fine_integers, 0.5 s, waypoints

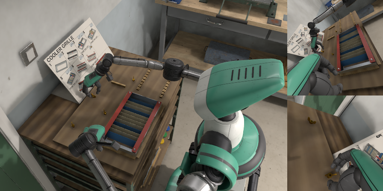R 731 -69 47, -1 0 -100, 72 69 0, 28, tips 15 26 124, 24 68 125, 6 68 126, -10 40 66, -21 39 60. L 471 257 200, 0 -6 -100, -33 94 -6, 12, tips 15 -28 124, 15 -66 126, 7 -44 74, -10 -40 66, -21 -39 60. Base. Camera 121 662 1080, 26 -60 -75, -91 -40 1
73091,-6889,4745,-12324,-28849,44,2763,1483,2561,12442,2358,6841,12516,642,6806,12555,-998,4030,6611,-2134,3898,6001,47079,25685,20021,5275,-30877,901,1224,1515,-2763,12421,1498,-6616,12552,660,-4357,7416,-989,-4045,6563,-2139,-3930,5972,0,0,0

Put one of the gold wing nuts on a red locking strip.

73190,-6659,2934,-12070,-28953,48,2805,1472,2540,12444,2355,6848,12515,640,6844,12520,-1078,4031,6597,-2105,3975,5940,47084,25687,20019,5274,-30877,905,1232,1525,-2717,12424,1483,-6590,12545,657,-4385,7378,-993,-4062,6564,-2116,-3928,5977,6,7,2
